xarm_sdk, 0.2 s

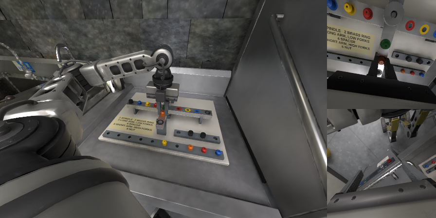R 211 -280 296, 0 0 -100, 0 100 0, 110. L 370 281 127, 0 0 -100, 47 -88 0, 17. Base. Head 40 38. Camera 106 56 413, 60 51 -62, 64 -77 0
right.set_servo_cartesian([210.6, -279.5, 296.2, -180.0, 0.0, -179.9])
right.set_gripper_position(850)
left.set_servo_cartesian([369.9, 280.7, 126.7, -180.0, 0.0, 27.8])
left.set_gripper_position(132)
base.move(0.0, 0.0, 0.0)
head.move(40.1, 38.1)

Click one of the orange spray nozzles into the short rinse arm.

right.set_servo_cartesian([210.5, -279.5, 295.6, -180.0, 0.0, -179.9])
left.set_servo_cartesian([370.0, 280.7, 126.7, -180.1, 0.1, 27.8])
left.set_gripper_position(0)
base.move(-0.1, 0.0, 0.0)
head.move(39.9, 38.0)
